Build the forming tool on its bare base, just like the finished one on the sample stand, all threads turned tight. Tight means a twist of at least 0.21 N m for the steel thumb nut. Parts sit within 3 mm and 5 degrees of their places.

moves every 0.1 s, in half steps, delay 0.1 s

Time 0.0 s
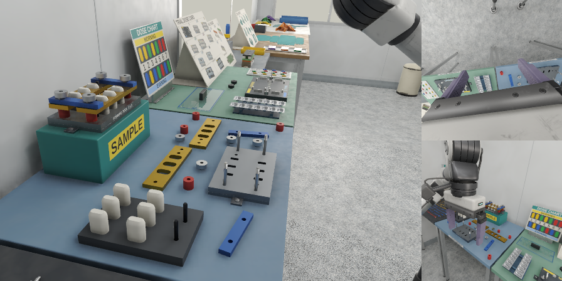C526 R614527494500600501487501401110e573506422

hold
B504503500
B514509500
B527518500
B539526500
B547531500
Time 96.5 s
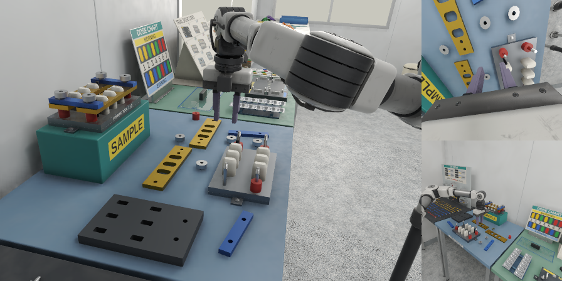C526 R511581451500600500598500479035e541527366

R460502610
R459504608
R461502607
R461502607
R459504608
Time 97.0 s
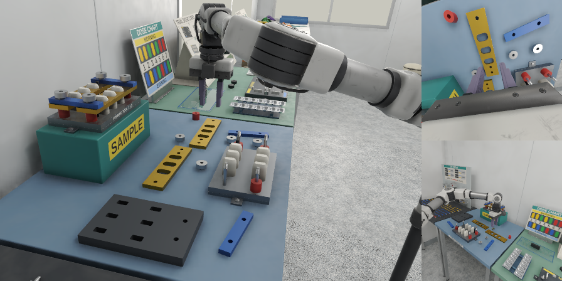C526 R501581480500600501598500479035e531528394

R461506605
R463510598
R469526579
R476542556
R485556530
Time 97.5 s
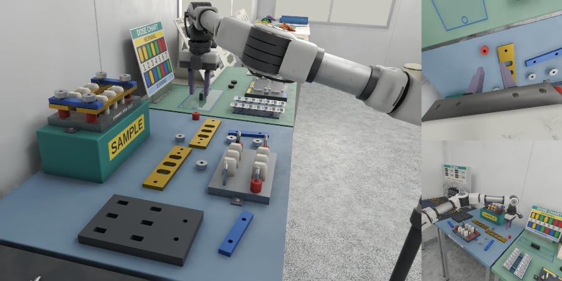C526 R492583506500600501598500479035e531533424

R492558515
R497548503
R501532502
R500516500
hold
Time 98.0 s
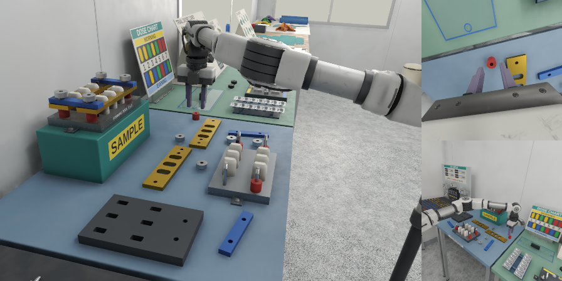C526 R490596511500600501598501479035e531540429

hold
hold
R500508500
R500518500
R499530498
R499534498
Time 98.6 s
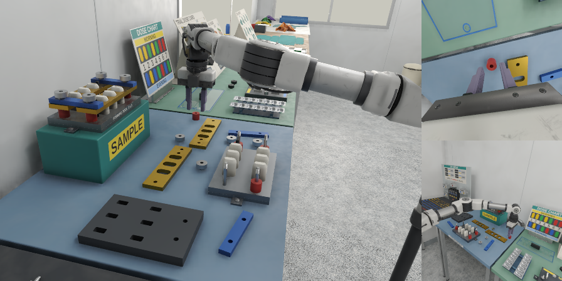C526 R490598511500600501598501479035e530541429

R500528500
R501518502500500500465
R500508500
R500504500
hold
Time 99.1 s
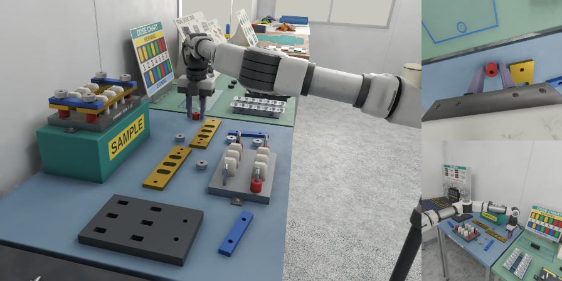C526 R490604511500600501598501479026e530544428

hold
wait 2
R501486496
R503472489
R508466460
R515472428
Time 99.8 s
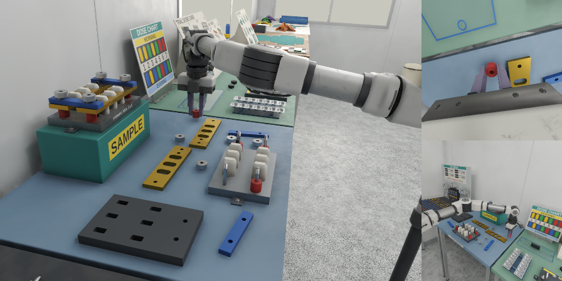C526 R490601509499600501598501479023e530542427

R519476403
R522478394
R524476391
R523478390
R523478390
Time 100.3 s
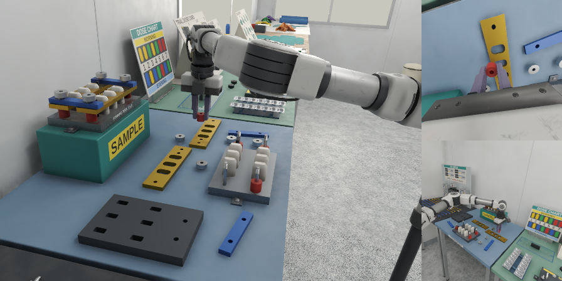C526 R496595483499600501598501479023e529536401

R523478390
R524478391
R524478391
R523478390
R523478390
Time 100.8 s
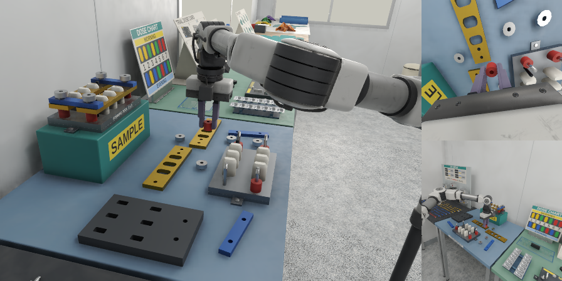C526 R502589455499600501598501479023e536531373

R523480390
R524480391
R524478391
R522478392
R522480398
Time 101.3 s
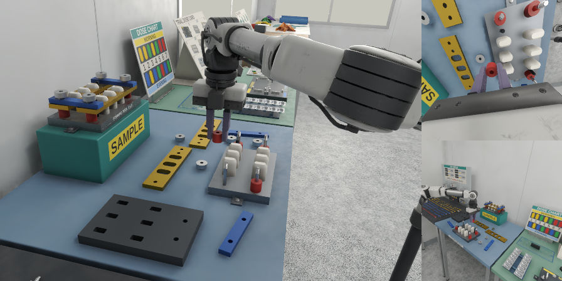C526 R508584426499600501598501479023e552529349

R521484409
R515490430
R509500451
R506512473
R503518491
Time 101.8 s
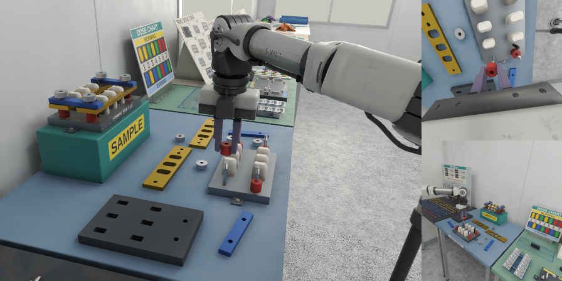C526 R512582407499600501598501479023e567529335

R500514500
hold
hold
hold
R500506500
R500512500
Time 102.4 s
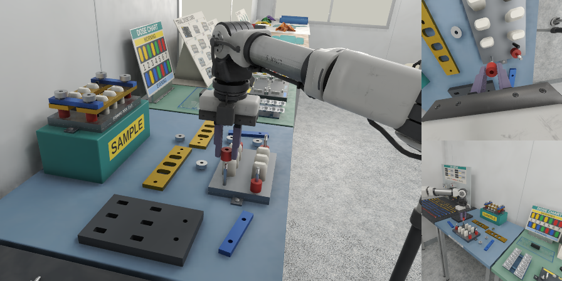C526 R512584407500600500598500479023e568530335

R500518500
R500518500
R500518500
R500516500
R500516500
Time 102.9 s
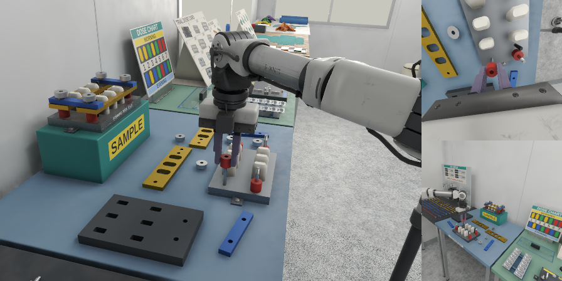C526 R512588407500600500598500479023e568532334

R500514500
R500510500
hold
hold
hold
R501510502
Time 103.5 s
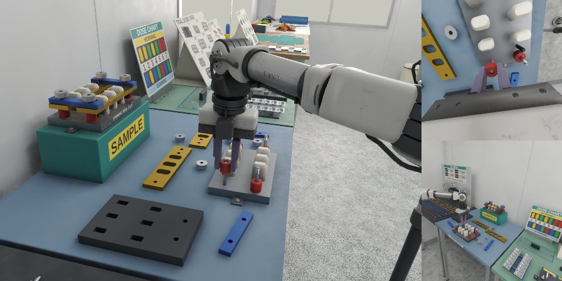C526 R512591406500600500598500479023e567533334

R501522502
R500534500
R500540500
R500534500
R500522500500500500512
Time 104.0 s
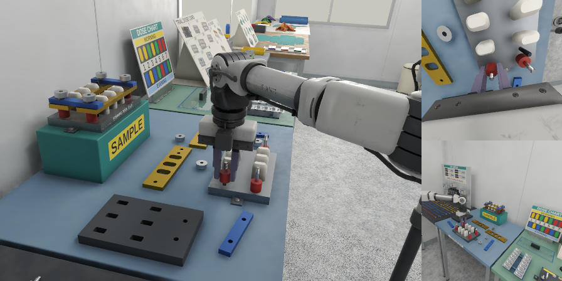C526 R512598407500600500598500479023e567536334

R500510500
hold
hold
hold
hold
R500486500
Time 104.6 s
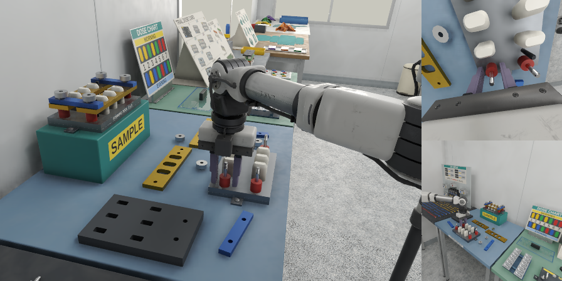C526 R512600407500600500598500479035e566538334

R500466500
R498438501
R492420502500500500522
R474422517
R454440534500502500500
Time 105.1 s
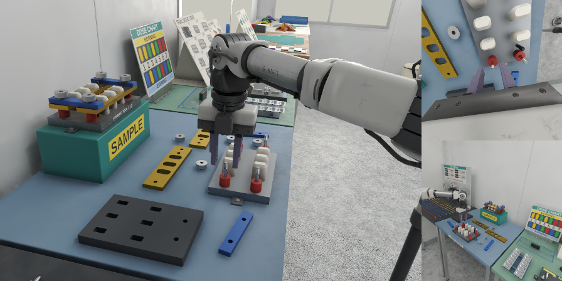C526 R511587407500600500598501479035e567532334

R432470549
R420496558500502500500
R415510561
R417514561501502502500
R424522556501502502500
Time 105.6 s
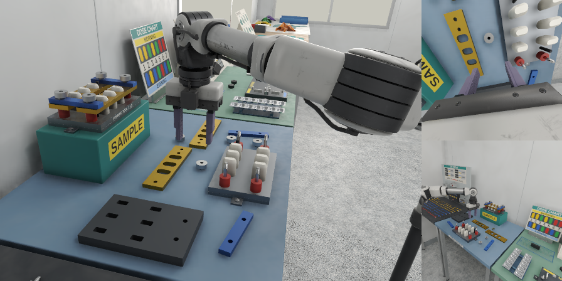C526 R492582421500600501597500477057e552529349

R436532548
R452544534501502502500
R469552521
R486556509
R495554504
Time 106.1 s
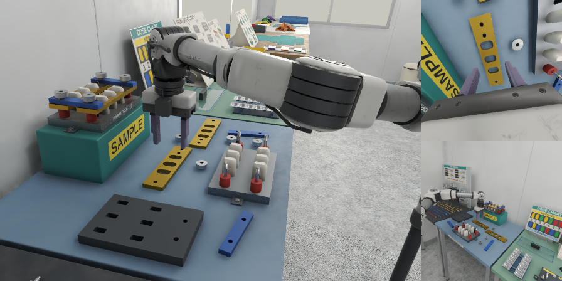C526 R479592430499600501597501476057e541535362

R498544501
R498528501
R500512500
R502504499
hold
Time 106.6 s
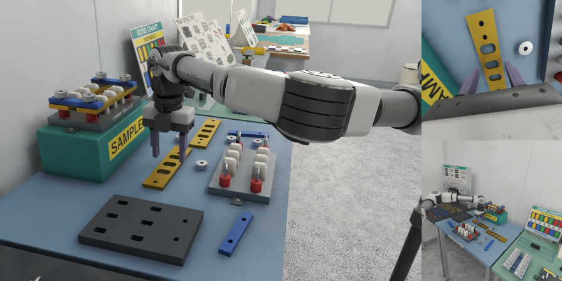C526 R479599431499600501597501476057e540539362

hold
R500514500
R500526500
R501530502
R501522502500500500460
